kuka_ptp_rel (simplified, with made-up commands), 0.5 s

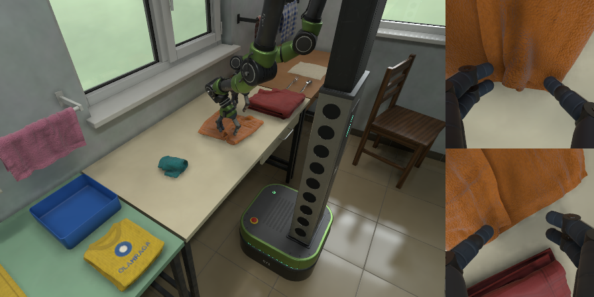R joints -14 2 72 19 -97 31, 410 -108 232, 17 0 -98, 92 -35 16, 64, tips 0 -41 145, 12 40 147, -12 40 146. L joints -20 5 60 14 -102 21, 354 94 197, 1 0 -100, -100 -4 -1, 61, tips 0 38 145, 12 -39 146, -12 -40 147. Torso joints 842. Base. Camera -282 1031 979, 46 -64 -62, -82 -57 -3

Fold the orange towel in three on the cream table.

R: GRIP(63.9)
L: PTP_REL {A1 -0.22, A2 2.02, A3 -6.48, A4 -0.20, A5 4.35, A6 -1.18}
L: GRIP(58.4)
L: SET_thumb({thumb_x 0.0, thumb_y 0.8, thumb_z 0.3})
L: SET_index({index_x 0.0, index_y -0.5, index_z 0.1})
L: SET_middle({middle_x 0.0, middle_y -0.5, middle_z 0.0})
